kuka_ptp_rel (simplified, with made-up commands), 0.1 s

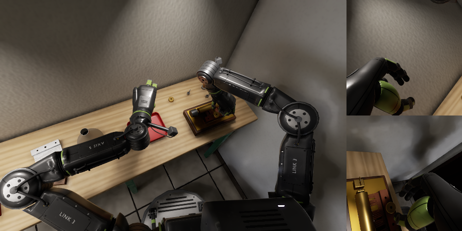R joints 127 7 -128 71 125 -112 163, 483 -146 137, 1 1 -100, -47 -88 -1, 33, tips 15 23 125, 24 71 125, 6 71 125, -10 40 66, -22 39 60. L joints 114 57 -95 130 35 -64 78, 518 149 217, 64 -9 -76, -74 17 -65, 33, tips 15 -23 125, 23 -70 125, 6 -71 125, -10 -40 66, -22 -39 60. Torso joints 246. Base. Camera 111 175 799, 47 -15 -87, -12 -99 10

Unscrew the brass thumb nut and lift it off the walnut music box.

R: PTP_REL {A1 -0.02, A2 0.85, A3 0.43, A4 3.56, A5 -3.33, A6 2.44, A7 -3.00}
R: GRIP(33.1)
